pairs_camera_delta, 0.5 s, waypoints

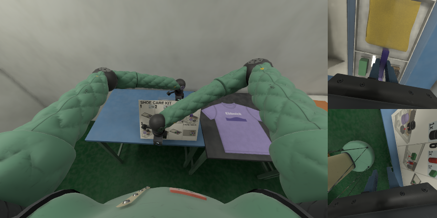R -28 205 683, 0 66 75, 8 -75 66, 26. L 120 -47 980, 0 66 75, 6 -75 66, 16. Base. Head 0 48. Camera 773, 0 -66 -75

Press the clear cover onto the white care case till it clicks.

R: position x=+0 y=+0 z=-1 | L: position x=+0 y=+8 z=+9 rotation rx=+0.0 ry=+0.0 rz=+0.1 grip=-16 | base forward=+0 left=+0 turn_left=+0.0
